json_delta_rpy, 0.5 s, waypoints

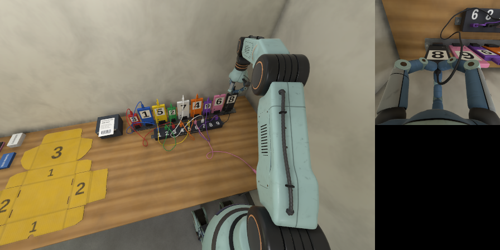R 592 -220 945, -6 0 -100, 49 87 -3, 6, tips 0 -10 131, 9 5 132, -11 7 131. Base. Camera 43 193 1508, 56 -14 -81, -24 -97 0

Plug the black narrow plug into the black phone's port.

{"arm": {"position": {"x": 0.0, "y": -0.2, "z": 0.9}, "rotation": {"roll": 0.1, "pitch": 0.3, "yaw": 0.0}, "grip": 0.18, "thumb": {"thumb_x": 0.0, "thumb_y": -11.0, "thumb_z": 1.4}, "index": {"index_x": 8.7, "index_y": 5.4, "index_z": 1.2}, "middle": {"middle_x": -6.5, "middle_y": 2.7, "middle_z": 1.9}}, "base": {"forward": -0.1, "left": -0.1, "turn_left": 0.0}}
